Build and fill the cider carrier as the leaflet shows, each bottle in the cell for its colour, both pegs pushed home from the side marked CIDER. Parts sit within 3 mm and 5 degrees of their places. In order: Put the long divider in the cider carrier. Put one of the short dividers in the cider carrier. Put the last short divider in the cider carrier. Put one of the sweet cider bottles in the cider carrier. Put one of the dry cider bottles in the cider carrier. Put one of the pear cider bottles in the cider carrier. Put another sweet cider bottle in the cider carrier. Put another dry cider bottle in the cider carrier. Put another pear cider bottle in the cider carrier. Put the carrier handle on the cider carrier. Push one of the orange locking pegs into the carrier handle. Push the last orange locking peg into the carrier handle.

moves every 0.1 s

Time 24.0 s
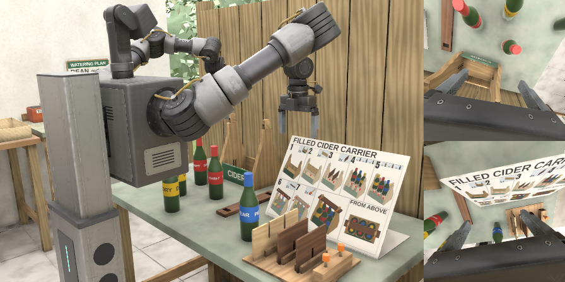C514 R567574564500600500568500427110e565492503 L502574665500600500432500573110e441493654

hold
L500502497500503500500
L501506494500506500500
L502512488500511500500
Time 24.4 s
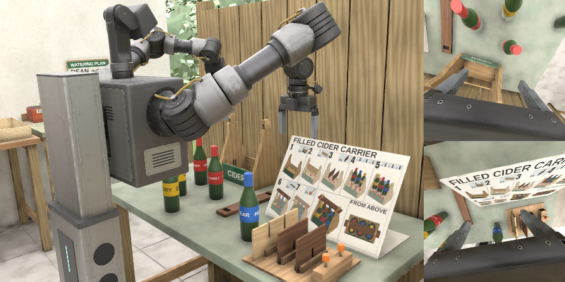C514 R567574564500600500568500427110e565492503 L502575664500600500435500576110e441494654

L503516484500515500500
L503519481500519500500
L503520481500520500500
L503520481500520500500
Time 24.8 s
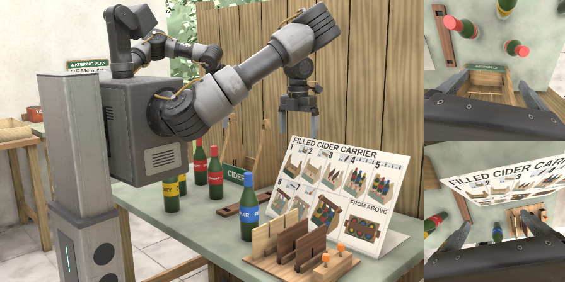C514 R567574564500600500568500427110e565492503 L503583657500600500456499590110e443496655

L503520480500520500491
L503520480500519500500
L503520480500519500486e508505498
L503517483499517500500e507503497
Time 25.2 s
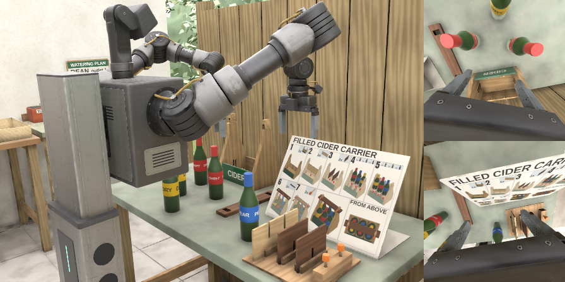C514 R567574564500600500568500427110e565492503 L504591649500600501480499598096e446499655

L502514486499515500500
L501509491500509500500
hold
L501501499500501499500
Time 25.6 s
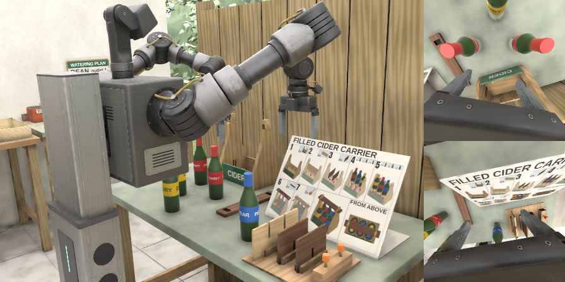C514 R567575564500600500568500427110e565492503 L505594646500600501491499600096e448499654

hold
L500500500
R500499500 L499499500
R500495500e500495500 L500495500e500495500
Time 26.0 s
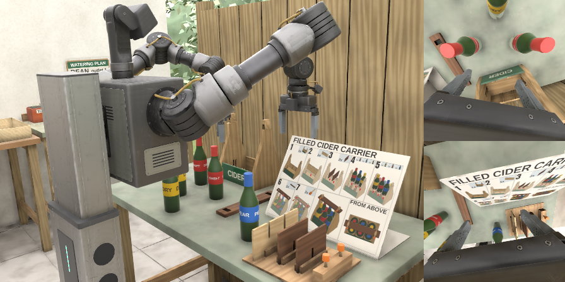C514 R567574564500600500568500427110e565492503 L505594646500600500492500600096e447500654

R500487500e500488500 L500487500e501488499
R499479500e500480500 L500479500e501480499
R499472499e499475499 L499472500e500475499
R499470499e498473499 L499470500e499473499
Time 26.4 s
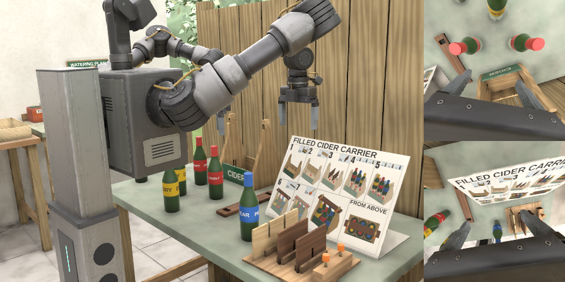C514 R567566564500600500568500427110e564486503 L505585647500600500492500600096e447493654

R500473500e499475500 L500473500e500475499
R500477501e500477501 L500477500e501477500
R500478501e500477501 L500478500e501478500
R500478500e500477500 L500479500e501478500
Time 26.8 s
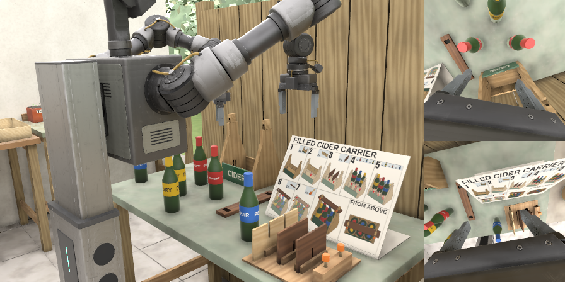C514 R567557564500600500568500427110e564477503 L505576647500600500491500600096e447483654

R500477500e500477500 L499478499e501477500
R500479499e501478500 L499479499e501478500
R500484500e502481501 L500483500e502481501
R500492500
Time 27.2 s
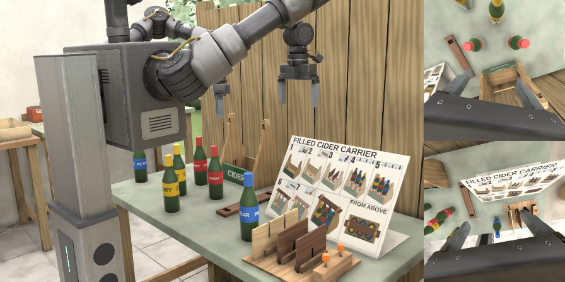C514 R567549564500600500568500427110e564468503 L505569646500600500491500600096e447475654

hold
hold
hold
hold
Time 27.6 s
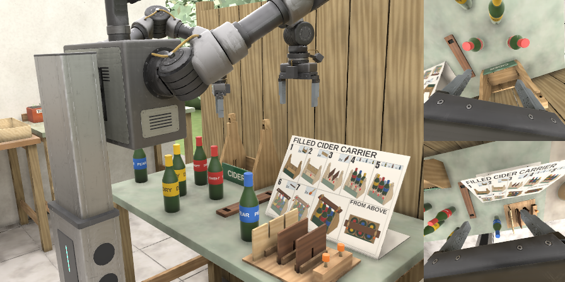C514 R567549564500600500568500427110e565467503 L505569647500600500491500600096e447474654

hold
B500500498
B500500491
B500500479
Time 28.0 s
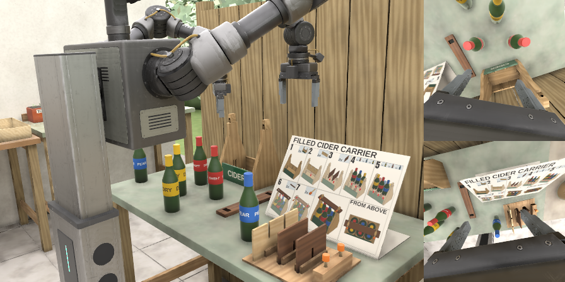C514 R568549562500600500567500426110e564467502 L507569646500600500493500600096e448474654

R500500498 B500500467
R501500497 L501499497 B500500457
R501500497 B500500449
L501499498 B500500440
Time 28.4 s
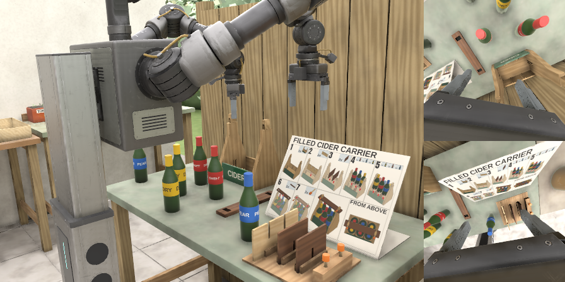C514 R571549543500600500557500418110e561467487 L521569634500600500506500600096e462474650

R500500499 B500500432
B500500425
B500500421
R500499498 B500500417
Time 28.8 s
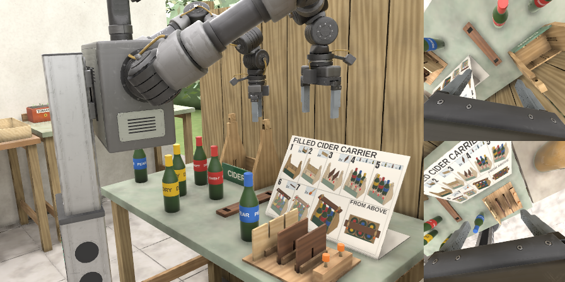C514 R572549512500600500538500407110e550467459 L543569611500600500527500596096e488474640

L500499498 B500500417
B500500415
B500500417
B500500418
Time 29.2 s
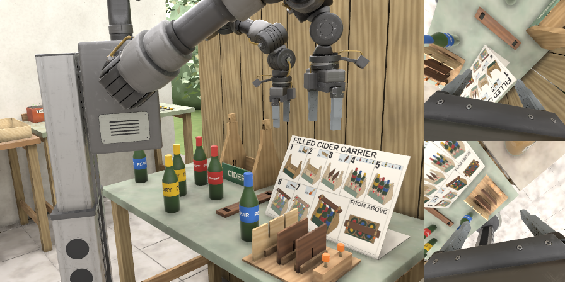C514 R564549477500600500515500401110e530467432 L559569581500600500549500587096e513474622

B500500424
L500500501 B500500429
B500500436
R499500502 B500500443
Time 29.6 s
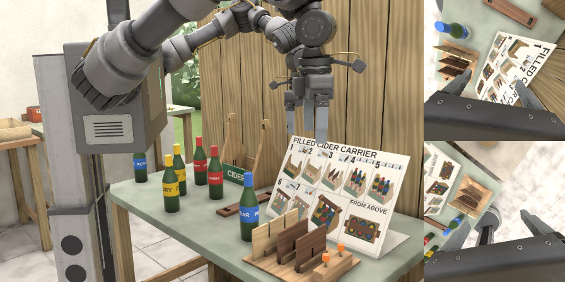C514 R552549451500600500495500400110e509467413 L568569554500600500565500576096e531474602

B500500454
R500500502 L499500502 B500500463
B500500475
R501499502 B500500486
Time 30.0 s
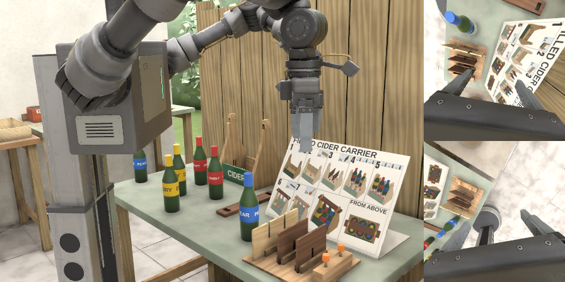C514 R544549440500600500486500401110e496467405 L569569541500600500572500570096e539474591

R501499503 L500500502
hold
hold
hold
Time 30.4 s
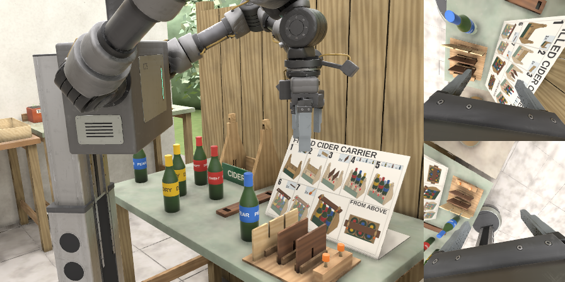C514 R544549440500600500485500401110e495467404 L570569540500600500573500569096e539474590

hold
L495505501500504500493
L491511502500509500483
L487518498500515500500
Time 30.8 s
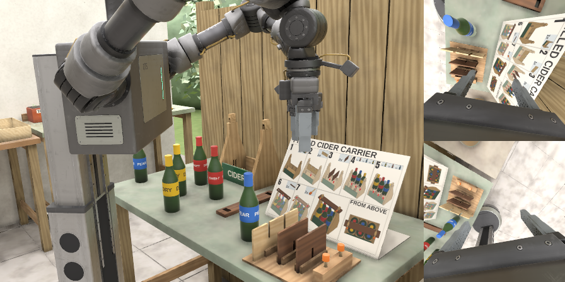C514 R544549440500600500485500401110e495467404 L567571541500600500577500563079e540475591

L486521491500519500488
L485522485500521500500
L485522483500522500491
L486521483500522500500
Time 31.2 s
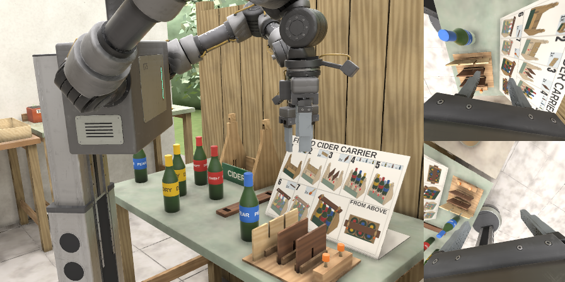C514 R544549440500600500485500401110e495467404 L563579536500600500590500543060e541479587

L486522484500522500490e503508481
L486522485500521500500
L486522484500521500490
L486522483500521500500
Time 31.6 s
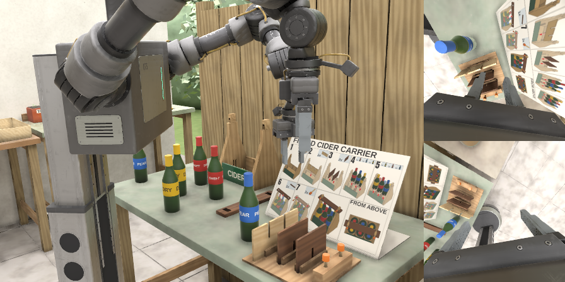C514 R544549440500600500485500401110e495467404 L556588530500600500599500512040e542482580

L486522483500522500493
L486522484500521500500
L486522484500521500500e505521485
L486522484500521500500
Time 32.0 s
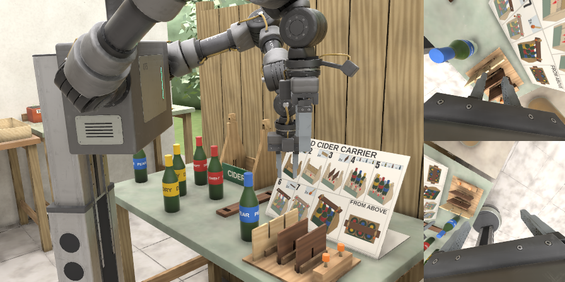C514 R544549440500600500485500401110e495467404 L551597523500600501599500484032e543488573

L486522484499521500500
L486522484499522500500
L486522483500521500500
L486522483500521500500
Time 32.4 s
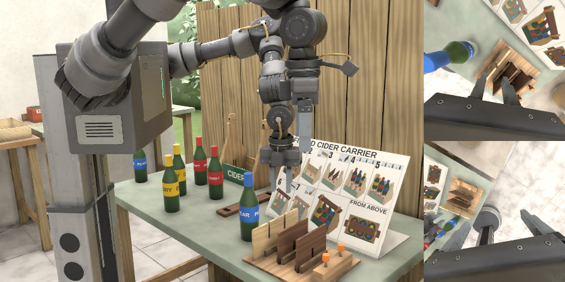C514 R544549440500600500485500401110e495467404 L546605517500600500590500457032e544495566

L486522483500521500500
L486522484500522500500e499521482
L487522484500521500500e499523483
L488519487500518500500e500523489
